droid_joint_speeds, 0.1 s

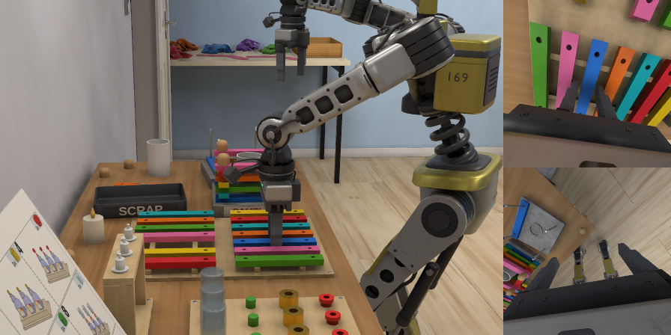R joints 103 20 -85 97 -76 98 -101, 402 -30 243, 0 0 -100, 0 -100 0, 110. L joints 70 124 -103 112 90 -58 20, 135 558 26, -1 0 -100, 56 -83 -1, 32. Torso joints 374. Base. Camera -416 1614 509, 48 -83 -28, -87 -50 1

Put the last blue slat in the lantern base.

[0.00, 0.00, 0.00, 0.00, 0.00, 0.00, 0.00, 0.00, -0.01, 0.04, -0.03, 0.06, -0.10, 0.10, 0.06, 1.00, 0.000, 0.000, 0.000, 0.00]
